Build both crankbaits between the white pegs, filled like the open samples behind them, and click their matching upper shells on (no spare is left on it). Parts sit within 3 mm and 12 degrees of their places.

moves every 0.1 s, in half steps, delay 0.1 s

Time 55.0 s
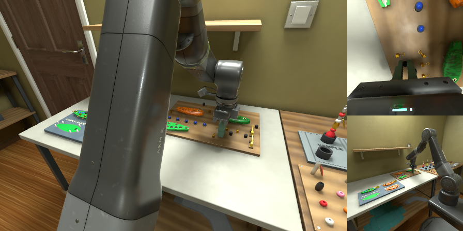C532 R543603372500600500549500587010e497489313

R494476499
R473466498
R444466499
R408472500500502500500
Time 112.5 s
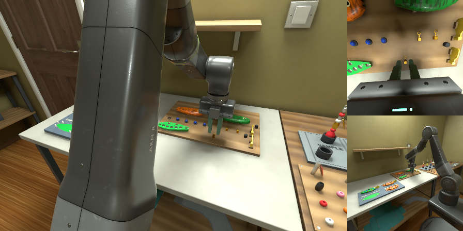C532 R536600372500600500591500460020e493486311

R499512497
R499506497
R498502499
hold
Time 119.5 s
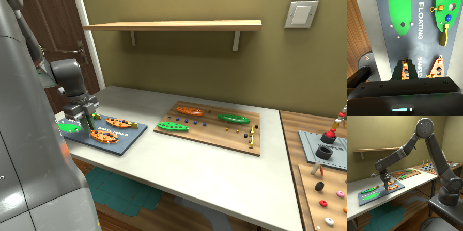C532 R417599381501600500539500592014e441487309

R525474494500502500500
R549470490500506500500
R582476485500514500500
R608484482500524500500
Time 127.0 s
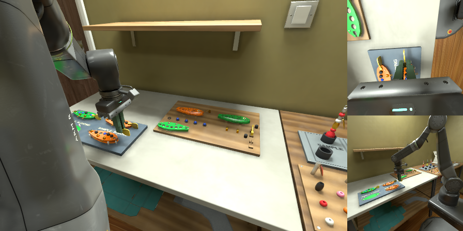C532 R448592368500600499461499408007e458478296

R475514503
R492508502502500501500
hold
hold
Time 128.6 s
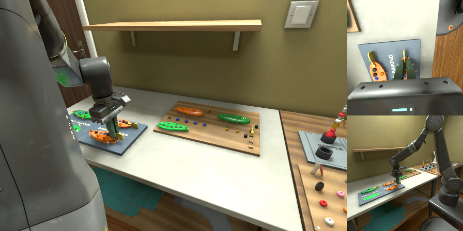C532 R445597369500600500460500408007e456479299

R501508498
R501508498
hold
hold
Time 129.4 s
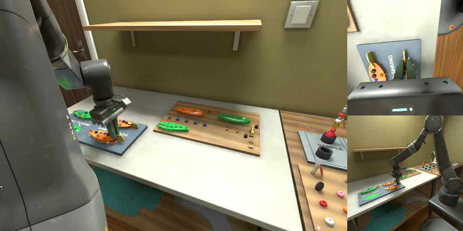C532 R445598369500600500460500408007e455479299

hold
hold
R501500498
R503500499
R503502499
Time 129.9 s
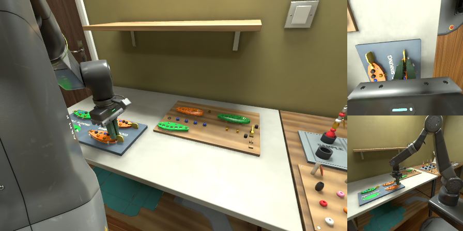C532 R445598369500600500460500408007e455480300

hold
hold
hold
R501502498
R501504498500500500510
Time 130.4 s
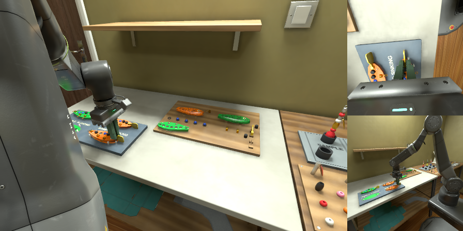C532 R445599369500600500460500408007e455480300

R501504498500500500507
hold
hold
hold
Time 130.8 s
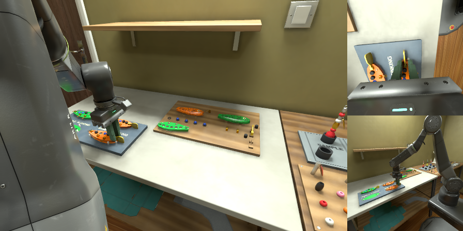C532 R445600369500600500460500408014e455480300

hold
R501482498
R504468500500500500540
R523464512500500500540
R549468528500500500540
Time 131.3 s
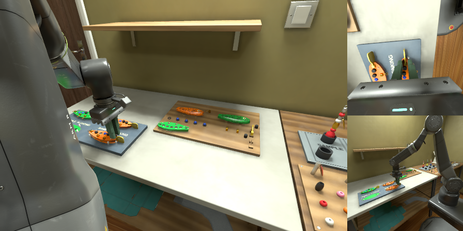C532 R446596370500600499460499408014e457479298

R578478548500500500540
R600490562500500500536
R612498569
R616502572
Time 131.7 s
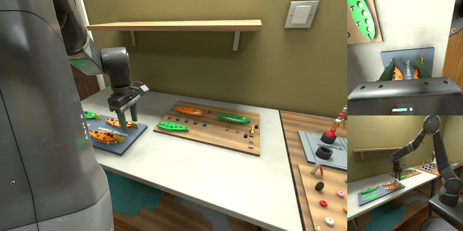C532 R464592381499600499460499408064e464482307

R617502573
R617502573
R618502571
R617502570
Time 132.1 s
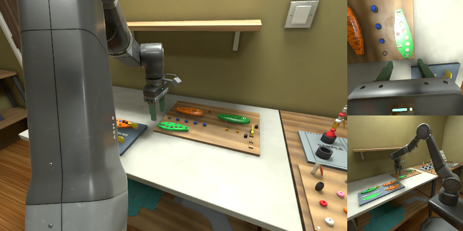C532 R490592398499600499460499408064e474490321

R611504568
R602510563
R578516548
R552518530
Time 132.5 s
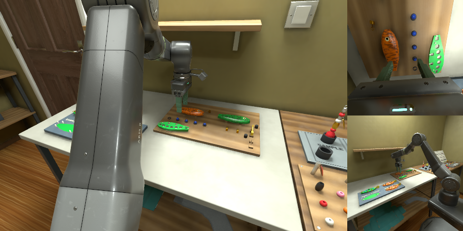C532 R513594413499600499460499408064e485502333

R527514514
R509510505
hold
hold
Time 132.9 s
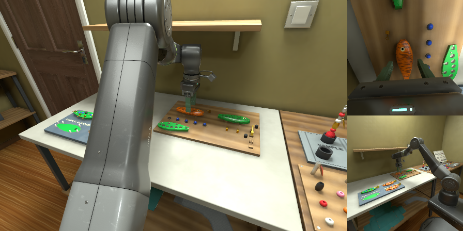C532 R518598416500600499460499408064e487505336

hold
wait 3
R497498498
hold
R499498497
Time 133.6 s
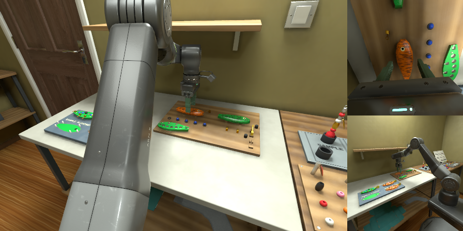C532 R518597416500600499460499408064e486504336

hold
R501500498
R501508498
R504516498
R504518498
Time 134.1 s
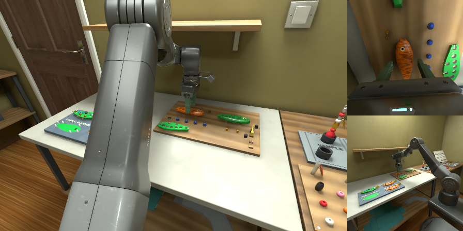C532 R518599416500600500460499408064e487505336

R502516497
R499512497
R499508497
hold
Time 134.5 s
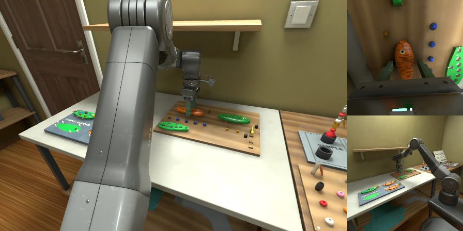C532 R518603416500600499460499408064e487506337

hold
R500498500500500500476
hold
hold
R499498497
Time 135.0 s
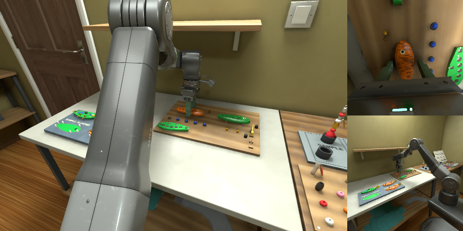C532 R518603416500600499460499408064e487506337

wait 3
R501498498500500500493
R501498498500500500504
hold
hold
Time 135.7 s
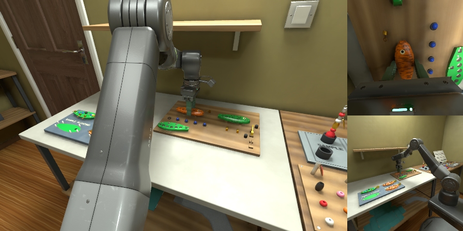C532 R518603416500600499460499408046e487506337

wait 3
R499486497
R495474497
R479466489
R455466477
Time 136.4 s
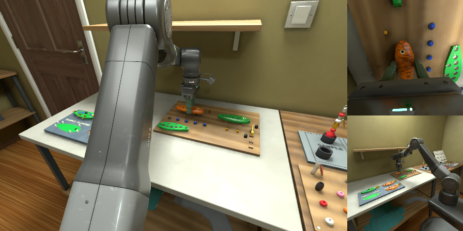C532 R516598415500600499460499408046e486504335

R423472462
R399480450
R387486444
R383490442
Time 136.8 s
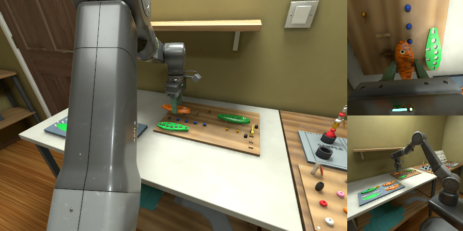C532 R496594405500600500460500408046e475493325

R382494444
R380492442
R381492441
R383492442
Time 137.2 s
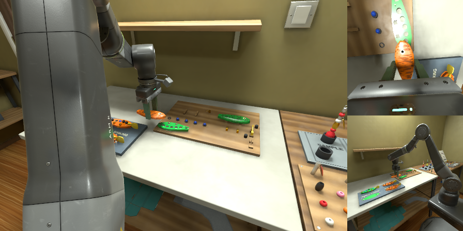C532 R470592392500600500460500408046e464486314

R383492442
R383494442
R388498445
R401502451
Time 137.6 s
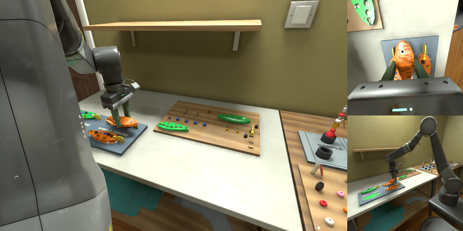C532 R444592380500600499460500408046e455482304

R426508464
R452514475
R475514487
R493508493
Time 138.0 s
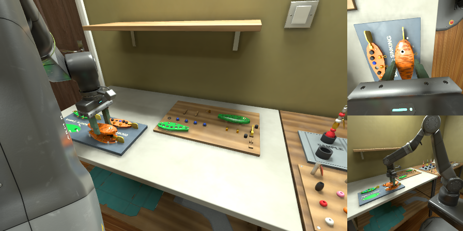C532 R432594374500600499460499408046e450482302

R501504498
hold
hold
R501498498
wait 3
R504498498
hold
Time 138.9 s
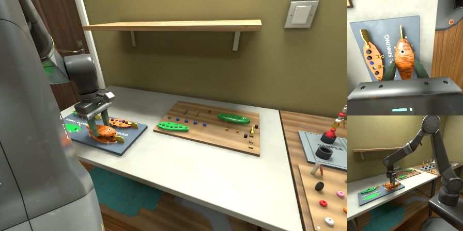C532 R432595374500600499460499408046e450482302

hold
hold
R500502500502500504500
R500506500505500508500
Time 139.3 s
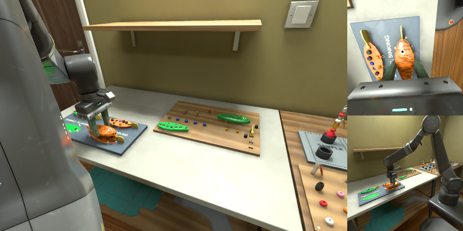C532 R432595374500600499460499408046e450482302

R501508498
R501508498
R501506498
R501504498
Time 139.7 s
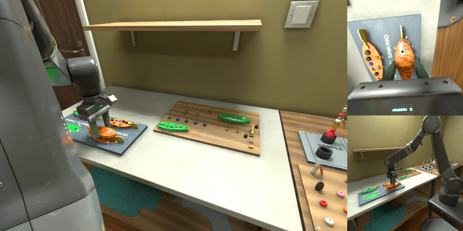C532 R432597374497600501460500408046e450482302

hold
R499502497
R501502498
hold
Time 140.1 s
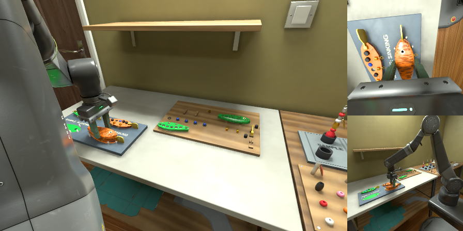C532 R432598374497600501460500408046e450482303

R501504498
hold
R501504498498500499500
R501504498499500497500
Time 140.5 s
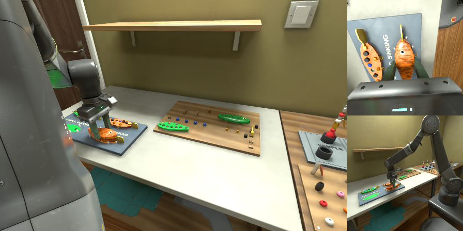C532 R432598374497600501460500408046e450482303

R501504498
hold
hold
R504502498499500502500
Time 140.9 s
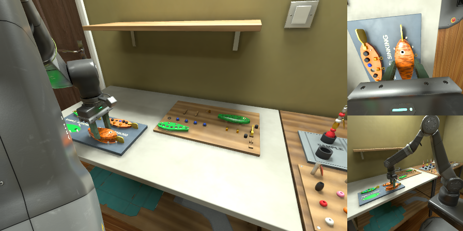C532 R432598374498600501460500408046e450482303

R505502496
R504502498
R502502501
R499502502
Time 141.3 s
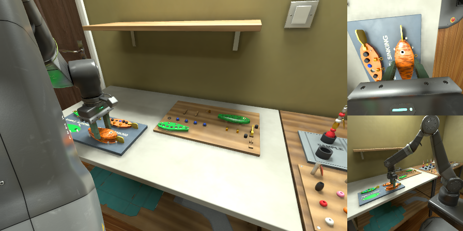C532 R432598374497600500460499408046e450482303

R497502501
R497502498
R498502496
R501502494
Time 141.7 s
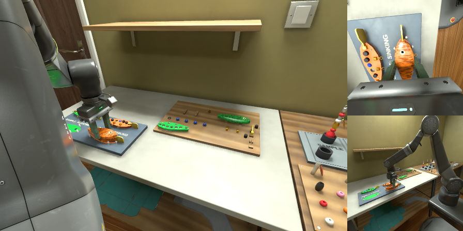C532 R432598374497600500460499408046e450482303

R504502493
R505502496
R506502499
R503502499
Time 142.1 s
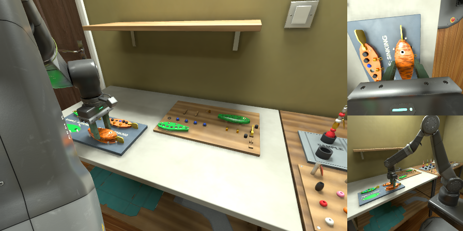C532 R432598374497600500460499408046e450482303

R500502500
hold
R500504500501500503500
hold
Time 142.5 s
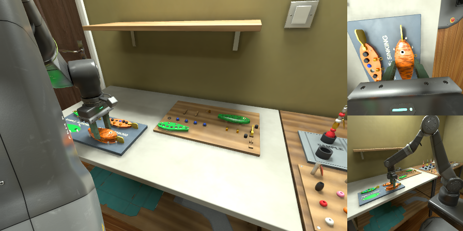C532 R432599374497600500461499408046e450482303

hold
R502502501501498498500
R502502504502498497500
R503502502
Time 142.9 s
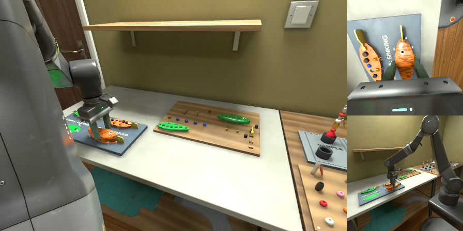C532 R432599374496600500461499408046e450482303

R506502499501500498500
R505502496
R504502493
R500502493
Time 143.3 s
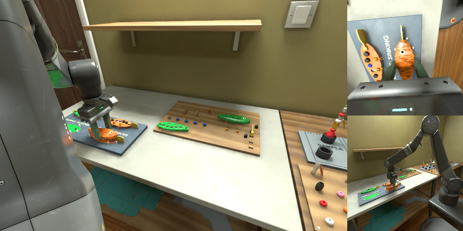C532 R432598374497600501461500408046e450482303

R496502495
R495502497
R496504502
R500504504
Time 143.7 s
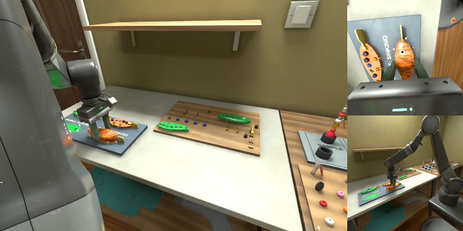C532 R432598374497600501461500408046e450482303

R504504505
R504504500
R502504497
R502504497502500501500
